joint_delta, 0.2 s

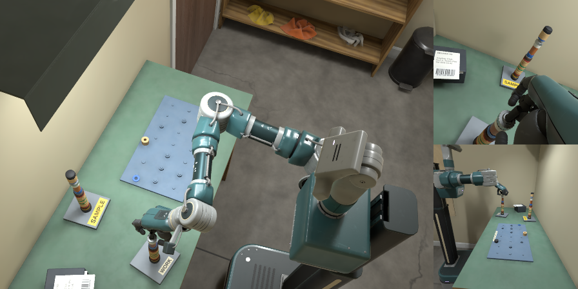R joints 94 12 -88 111 55 -96 116, 488 131 219, 6 22 -97, 96 -27 0, 25, tips 16 19 107, 16 75 108, 7 44 74, -10 40 66, -21 39 59. Torso joints 652. Camera 335 460 1332, 3 -52 -85, -97 -22 10

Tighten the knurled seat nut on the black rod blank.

R490571506523511654292500t500500500i500500500m500500499r500500500l500500499 T501
